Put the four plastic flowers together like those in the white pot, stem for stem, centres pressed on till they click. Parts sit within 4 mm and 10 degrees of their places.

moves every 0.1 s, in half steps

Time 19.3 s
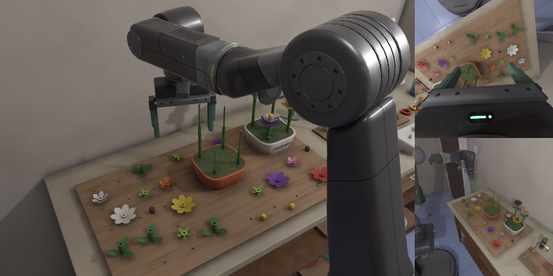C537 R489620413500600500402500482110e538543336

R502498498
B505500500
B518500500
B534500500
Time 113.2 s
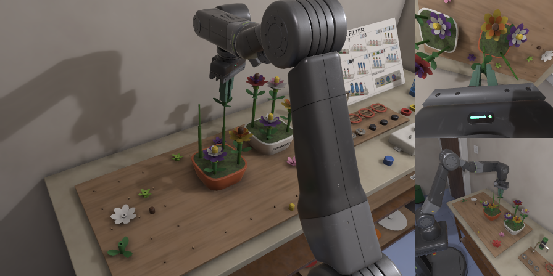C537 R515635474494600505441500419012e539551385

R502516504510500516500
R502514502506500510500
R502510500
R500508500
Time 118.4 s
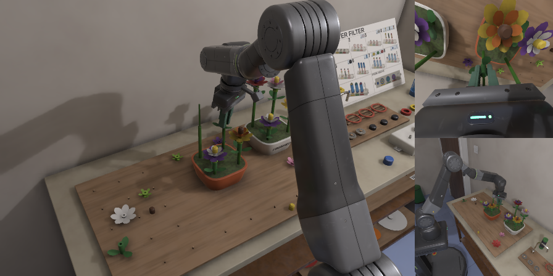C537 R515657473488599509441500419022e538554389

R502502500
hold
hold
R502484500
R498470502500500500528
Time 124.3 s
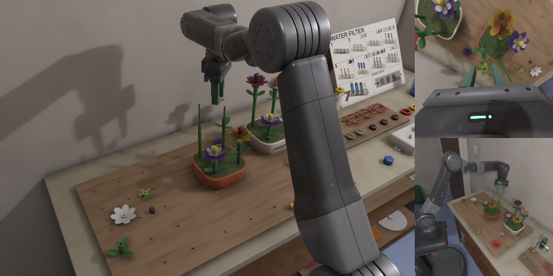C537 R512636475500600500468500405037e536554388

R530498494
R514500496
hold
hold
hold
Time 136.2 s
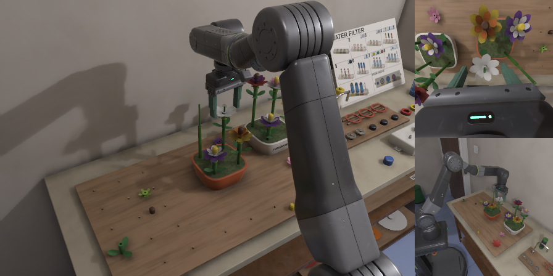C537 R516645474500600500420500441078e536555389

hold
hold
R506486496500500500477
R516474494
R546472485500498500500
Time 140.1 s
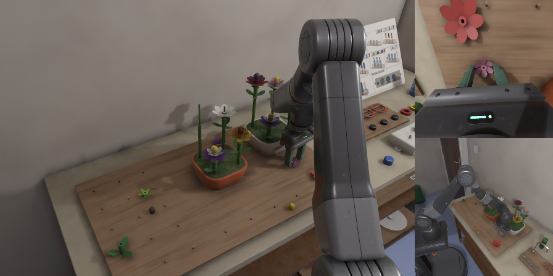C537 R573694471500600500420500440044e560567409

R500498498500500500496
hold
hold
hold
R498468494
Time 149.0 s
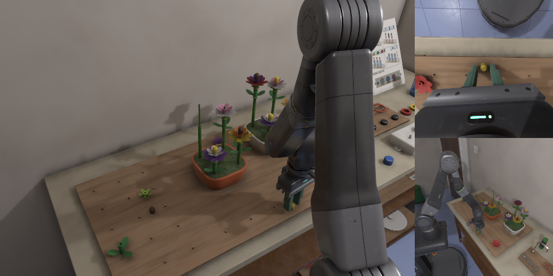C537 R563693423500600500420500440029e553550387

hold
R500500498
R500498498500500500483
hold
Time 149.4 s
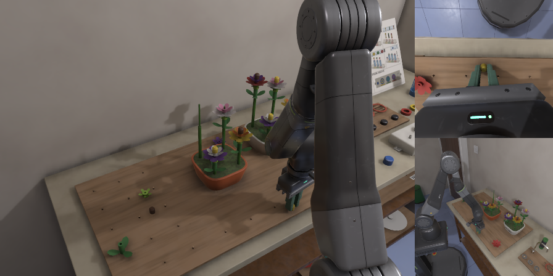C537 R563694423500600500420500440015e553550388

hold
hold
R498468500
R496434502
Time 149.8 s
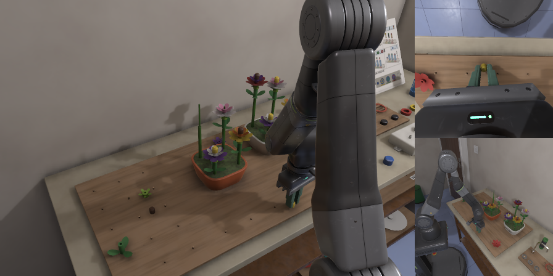C537 R563689424500600500420500440015e553549385

R488414510
R478408520
R469408533
R461412541
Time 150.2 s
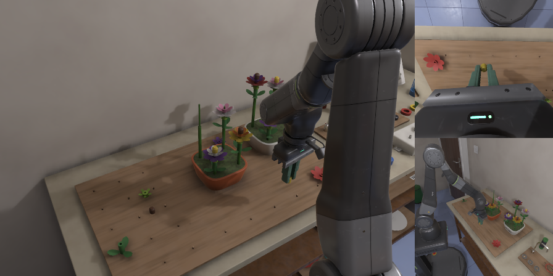C537 R557669429500600500420500440015e555541370

R455418547
R451424551
R447430555
R445434559
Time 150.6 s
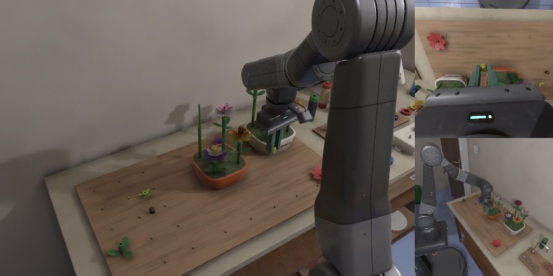C537 R546652441500600500420500440015e553540366

R443440561
R439446563
R437450565
R437454567
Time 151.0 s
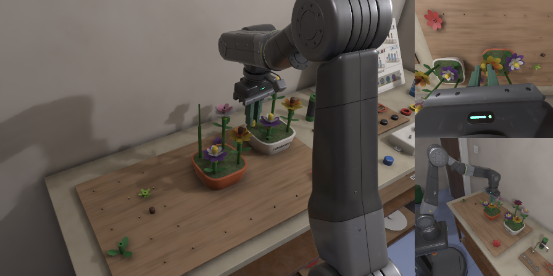C537 R532640456500600500420500440015e548543372

R437458569
R435466567
R443480561
R453492549
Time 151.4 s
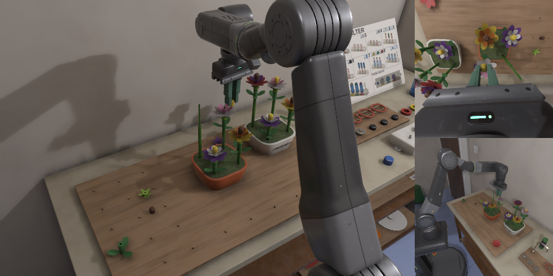C537 R518635470500600499420500440015e540550383

R470502530
R486510514
R496508504
hold
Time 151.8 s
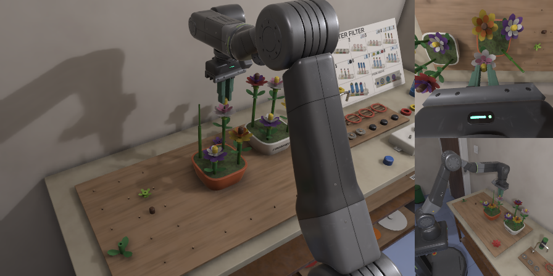C537 R515636474500600500420500440015e537553387

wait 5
R502498498
hold
hold
R502502498
R502508498
R502510498
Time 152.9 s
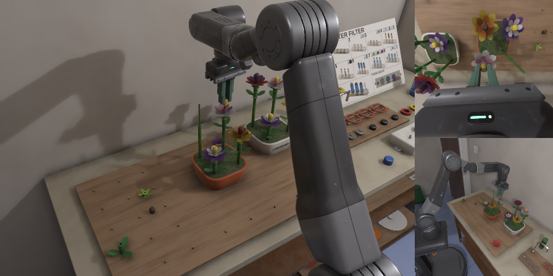C537 R515637474500600500420500440015e537553387

R502510498
R500510498
R500510498
R502514498
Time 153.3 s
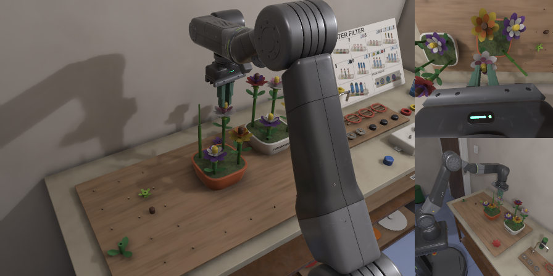C537 R515640474500600500420500440015e537554388

R502516498
R502518498
R502522498
R502526498
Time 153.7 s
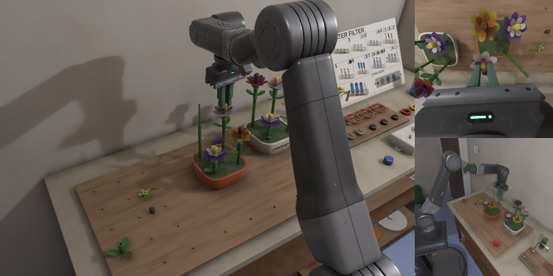C537 R515640474499600501420500440015e537554388

R502528498
hold
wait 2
R502514498
R502504498
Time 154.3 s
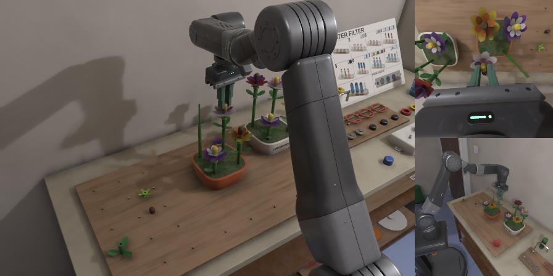C537 R515641474500600500420500440015e537554388

R502498498
R502494498
hold
hold
R502494498502500500510
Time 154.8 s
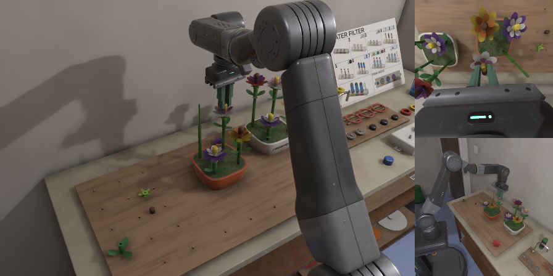C537 R515641474500600500420500440015e537554388

R502496498
hold
hold
R502500498
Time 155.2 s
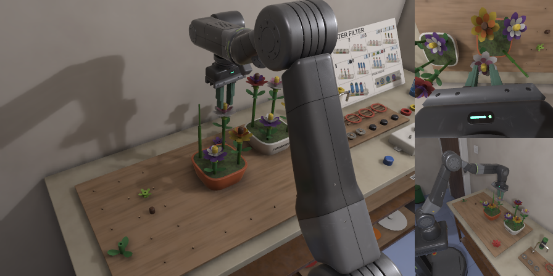C537 R515640474500600501420500440025e537553388

hold
R502500498
hold
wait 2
R500482496
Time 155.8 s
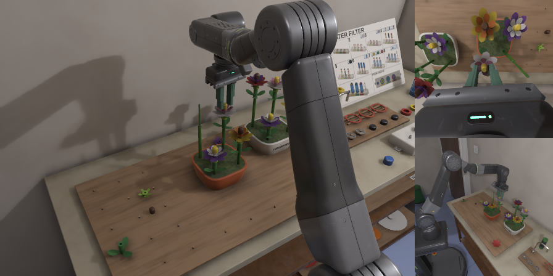C537 R515641474500600500420500440025e537554388

R496468490
R482470472
R467482453
R453498435
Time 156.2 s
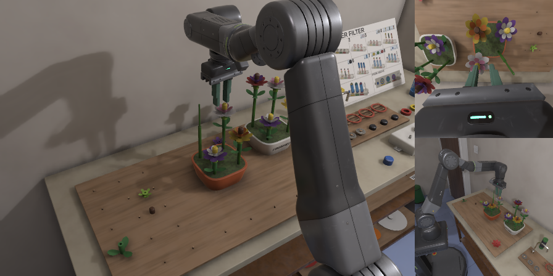C537 R511635468500600501420500440025e537550382

R445518423
R443530421
R443536421
R443540423
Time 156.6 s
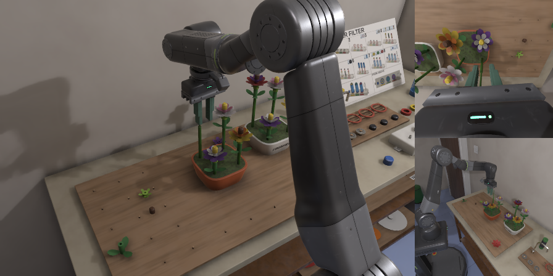C537 R499641451500600501420501440025e533546373

R443540425
R445540425
R445542425
R445542425
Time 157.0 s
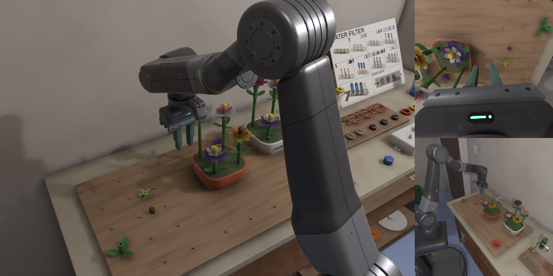C537 R486651435500600501420501440025e528545366

R445544425
R445544425
R445544425
R445542427
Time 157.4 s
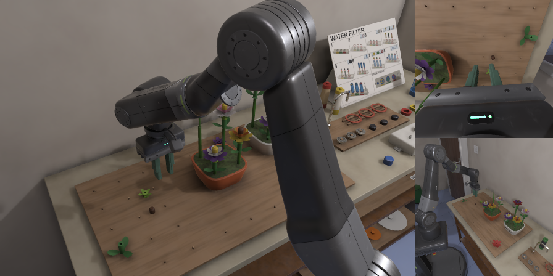C537 R473661418500600501420501441025e521547361

R445542427
R445544427
R447546427
R447546427
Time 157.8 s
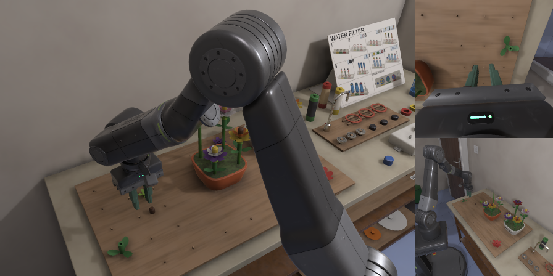C537 R460671402500600501420501440025e511550357

R449546431
R457544441
R465538455
R478528470
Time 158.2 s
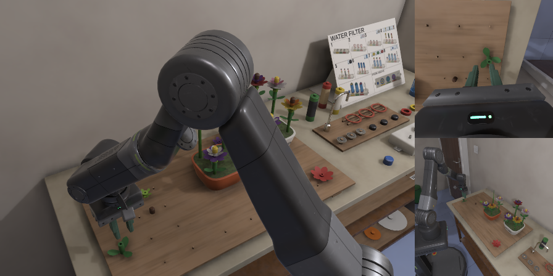C537 R450681389500600501420501440025e502555352

R490518482
R498508492
hold
hold
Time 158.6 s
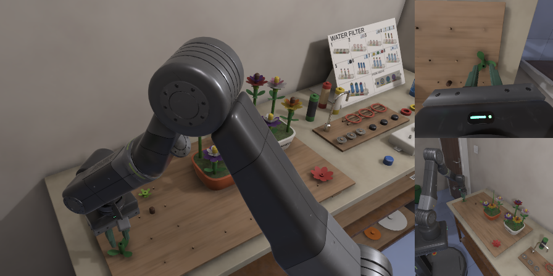C537 R448684387500600501420500440025e500556351

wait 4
R502498502
hold
hold
hold
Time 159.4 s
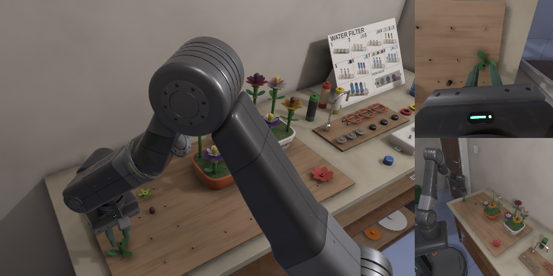C537 R448684387500600501420500440025e500556352

R500510502498500500500
R500524504
R502530502
R504526500500500500490
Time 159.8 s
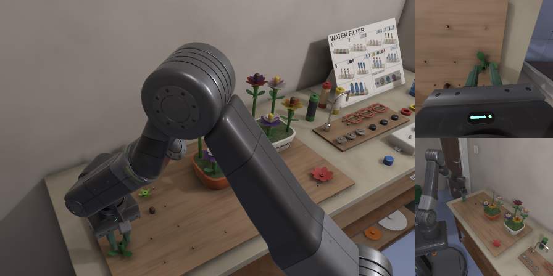C537 R448689388500600500420500440025e497559353

R502516500
R502508500
hold
hold
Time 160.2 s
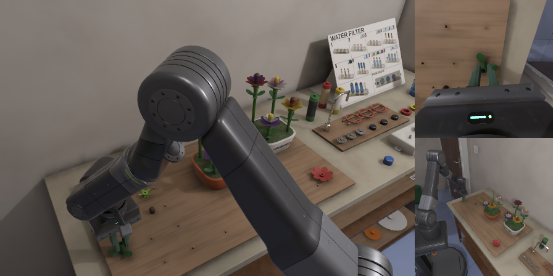C537 R448691388500600500420500440015e496560354

R502498498500500500495
hold
hold
hold
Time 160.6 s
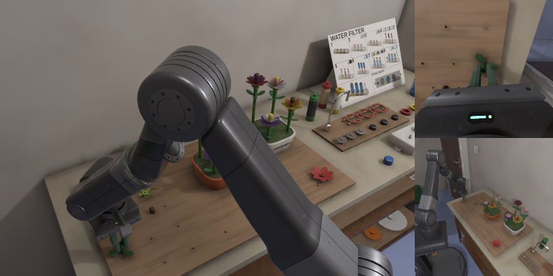C537 R448691387500600500420500440012e496560354

R502468502
R506434506
R514414514
R518408526
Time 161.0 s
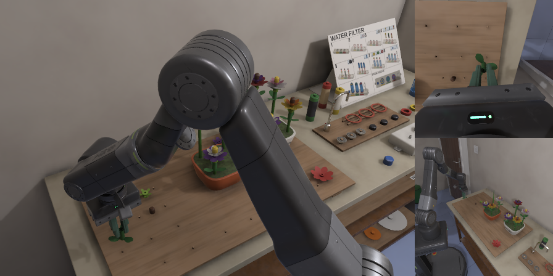C537 R450676390500600500420500440012e503554352

R525408538
R533412545
R537418553
R541424559
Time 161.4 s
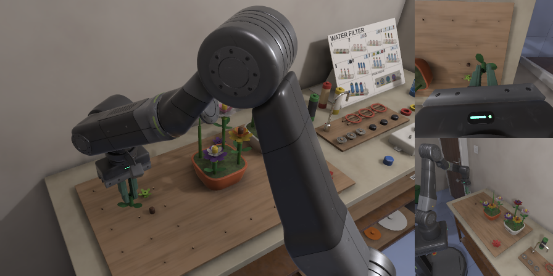C537 R457657401500600499420500440012e515547353

R543430563
R545434565
R547438569502500500500
R547440571
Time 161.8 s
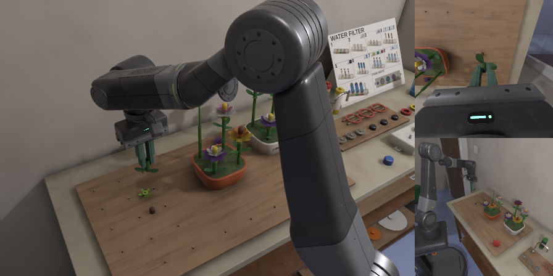C537 R467643416500600500420500440012e524544356

R549444571
R551448573
R553452577
R553456577
